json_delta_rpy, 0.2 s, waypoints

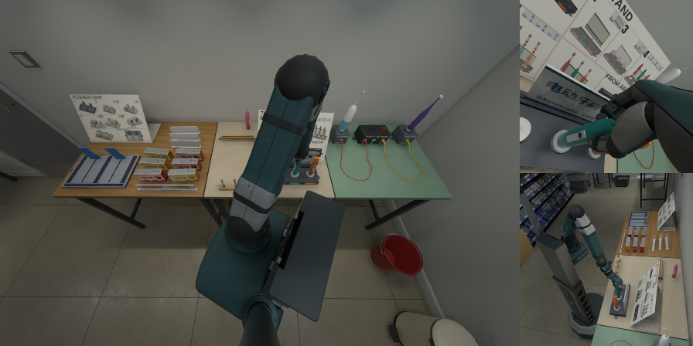R 27 -465 172, -11 0 -99, 5 -100 0, 21, tips 16 25 125, 24 62 126, 6 61 125. Base. Head -64 57. Camera -29 110 895, 24 -48 -84, -90 -44 0

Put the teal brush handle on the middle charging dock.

{"arm": {"position": {"x": 1.5, "y": -0.2, "z": -0.8}, "rotation": {"roll": -0.2, "pitch": 5.8, "yaw": 8.0}, "grip": 0.07, "thumb": {"thumb_x": 0.1, "thumb_y": 5.9, "thumb_z": -1.0}, "index": {"index_x": -0.6, "index_y": -3.5, "index_z": -0.9}, "middle": {"middle_x": 0.0, "middle_y": -1.9, "middle_z": -0.8}}}
